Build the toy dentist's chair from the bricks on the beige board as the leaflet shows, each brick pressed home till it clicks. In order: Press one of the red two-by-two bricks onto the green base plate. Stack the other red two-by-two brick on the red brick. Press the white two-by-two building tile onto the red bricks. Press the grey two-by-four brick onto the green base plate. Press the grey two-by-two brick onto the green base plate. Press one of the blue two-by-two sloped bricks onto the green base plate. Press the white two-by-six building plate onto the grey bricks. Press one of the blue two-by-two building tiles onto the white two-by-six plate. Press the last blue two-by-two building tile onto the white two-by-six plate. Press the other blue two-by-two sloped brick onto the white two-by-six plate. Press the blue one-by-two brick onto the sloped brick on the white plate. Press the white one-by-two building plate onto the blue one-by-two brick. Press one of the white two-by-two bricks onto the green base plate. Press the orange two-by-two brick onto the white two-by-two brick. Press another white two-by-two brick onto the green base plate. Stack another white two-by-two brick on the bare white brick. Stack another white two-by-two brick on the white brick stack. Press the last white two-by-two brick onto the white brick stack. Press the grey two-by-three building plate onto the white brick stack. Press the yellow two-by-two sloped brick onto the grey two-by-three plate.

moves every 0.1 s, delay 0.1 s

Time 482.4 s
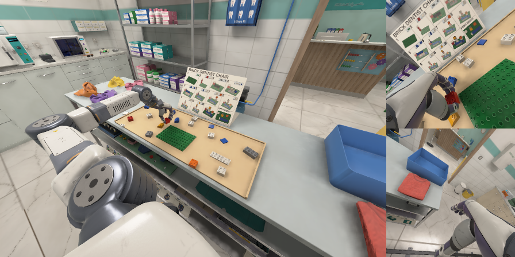C540 R634552180500600500579500562096t515488623i521606624m504606625r487607622l472604602e584562116 L464614407503600498438500421026t515473624i523434625m506432625r490458556l478459551e399566323 E552539

hold
hold
L500500500
hold
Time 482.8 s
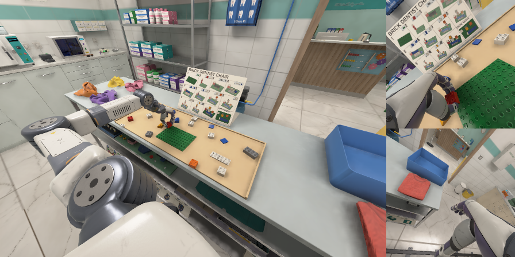C540 R634552179500600500579500562096t515488623i521606624m504606625r487607622l472604602e584562116 L465616405503600497438500421026t515473624i523433625m506432625r490457556l478458551e398566322 E552539

L500501500t503466486m499516494
L500504499500497500500
L501508499499495499500
L501507499499495499500
L500504501500497500500
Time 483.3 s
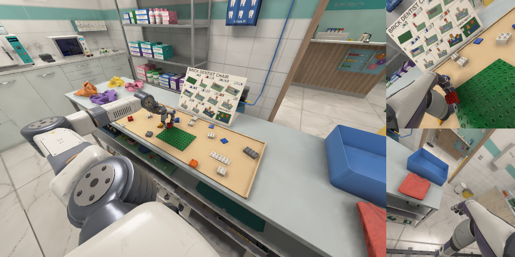C540 R634552179500600500579500562096t515488623i521606624m504606625r487607622l472604602e584562116 L465618404504600497442499418026t515473624i523433625m505432625r490457556l478458551e398565322 E552539

L499502502500501500500
L498501502500503500500
L498501501500500500500
L498502499500496500500
